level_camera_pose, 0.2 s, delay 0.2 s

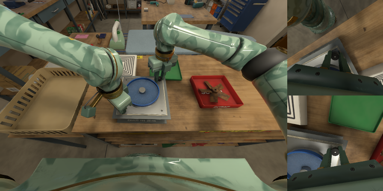R 78 348 332, 0 100 0, 92 0 39, 23. L -92 348 167, 0 100 0, -72 0 69, 23. Base. Camera 445, 0 84 55, 100 0 0
R519587333500600500592500539023 L477587292500600500428500569023 B500500500

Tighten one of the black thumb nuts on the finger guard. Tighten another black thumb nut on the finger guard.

R519587333501600499590499455000 L477587292500600500505500600000
